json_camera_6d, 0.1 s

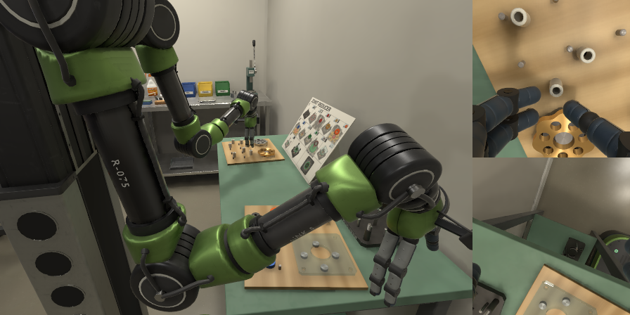R 289 181 417, 20 89 40, -84 37 -40, 126, tips 0 -75 146, 12 74 147, -12 74 147. L 73 -71 1234, 3 92 40, 25 -40 88, 20, tips 0 20 146, 12 -18 146, -12 -18 146. Base. Camera 515, -3 -91 -41
{"right": {"position": [0.289, 0.181, 0.417], "rotation": [0.504, 0.255, -0.825, -0.840, 0.368, -0.399], "gripper": 0.126, "thumb": [0.000, -0.075, 0.146], "index": [0.012, 0.074, 0.147], "middle": [-0.012, 0.074, 0.147]}, "left": {"position": [0.073, -0.071, 1.234], "rotation": [-0.967, -0.071, 0.244, 0.251, -0.396, 0.883], "gripper": 0.020, "thumb": [0.000, 0.020, 0.146], "index": [0.012, -0.018, 0.146], "middle": [-0.012, -0.018, 0.146]}, "base": [0.000, 0.000, 0.000]}

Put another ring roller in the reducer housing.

{"right": {"position": [0.289, 0.181, 0.417], "rotation": [0.506, 0.256, -0.824, -0.839, 0.369, -0.400], "gripper": 0.126, "thumb": [0.000, -0.075, 0.146], "index": [0.012, 0.074, 0.147], "middle": [-0.012, 0.074, 0.147]}, "left": {"position": [0.068, -0.074, 1.240], "rotation": [-0.967, -0.074, 0.242, 0.252, -0.402, 0.880], "gripper": 0.020, "thumb": [0.000, 0.019, 0.146], "index": [0.012, -0.018, 0.146], "middle": [-0.012, -0.018, 0.147]}, "base": [0.000, 0.000, 0.000]}
